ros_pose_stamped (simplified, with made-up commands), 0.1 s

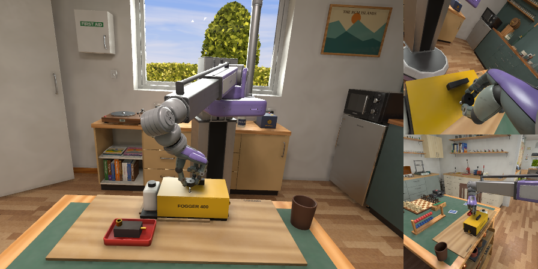R 603 -357 437, 0 0 -100, -30 96 0, 21, tips 15 28 122, 23 64 123, 5 65 123, -8 29 64, -17 31 56. Base. Camera 1175 -510 758, -92 29 -28, 29 96 5
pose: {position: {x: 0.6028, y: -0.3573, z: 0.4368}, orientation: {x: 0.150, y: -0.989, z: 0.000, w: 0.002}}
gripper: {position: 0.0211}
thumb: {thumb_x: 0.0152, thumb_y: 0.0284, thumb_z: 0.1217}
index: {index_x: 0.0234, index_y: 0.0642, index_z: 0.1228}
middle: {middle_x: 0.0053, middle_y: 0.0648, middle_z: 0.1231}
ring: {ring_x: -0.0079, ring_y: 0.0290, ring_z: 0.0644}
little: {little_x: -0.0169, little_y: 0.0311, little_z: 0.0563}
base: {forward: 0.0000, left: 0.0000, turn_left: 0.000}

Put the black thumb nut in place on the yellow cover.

pose: {position: {x: 0.6004, y: -0.3568, z: 0.4259}, orientation: {x: 0.150, y: -0.989, z: 0.000, w: 0.001}}
gripper: {position: 0.0062}
thumb: {thumb_x: 0.0165, thumb_y: 0.0481, thumb_z: 0.1148}
index: {index_x: 0.0230, index_y: 0.0553, index_z: 0.1209}
middle: {middle_x: 0.0053, middle_y: 0.0539, middle_z: 0.1191}
ring: {ring_x: -0.0081, ring_y: 0.0293, ring_z: 0.0631}
little: {little_x: -0.0163, little_y: 0.0311, little_z: 0.0572}
base: {forward: -0.0001, left: 0.0000, turn_left: 0.000}
